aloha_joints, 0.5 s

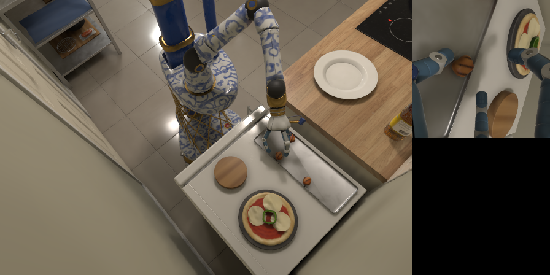R joints -84 53 -75 119 63 14 47, 583 114 64, 69 -28 -67, 12 -86 49, 77, tips 0 -47 147, 40 23 147, -39 24 146. Torso joints 462. Base. Camera 869 -254 1135, -42 11 -90, 47 88 -11
[-1.460, 0.926, -1.313, 2.071, 1.091, 0.241, 0.819, 0.54, 0.000, -0.047, 0.147, 0.040, 0.023, 0.147, -0.039, 0.024, 0.146, 0.462, 0.000, 0.000, 0.000]

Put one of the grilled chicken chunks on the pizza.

[-1.371, 0.937, -1.193, 2.046, 1.135, 0.169, 0.796, 0.27, 0.000, -0.024, 0.147, 0.022, 0.013, 0.147, -0.023, 0.013, 0.147, 0.462, 0.000, 0.000, 0.000]
